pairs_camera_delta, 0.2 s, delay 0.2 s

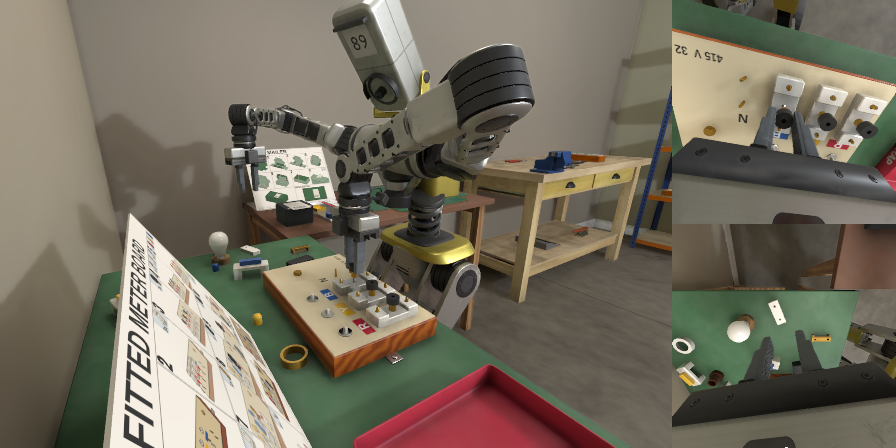R -264 -109 989, 2 95 30, 73 -21 64, 32. L 40 89 701, 2 96 29, 49 24 -84, 22. Base. Camera 1183, -2 -96 -29

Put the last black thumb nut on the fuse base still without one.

L: position x=+0 y=+9 z=+3 grip=-22 | base forward=+0 left=+0 turn_left=+0.0
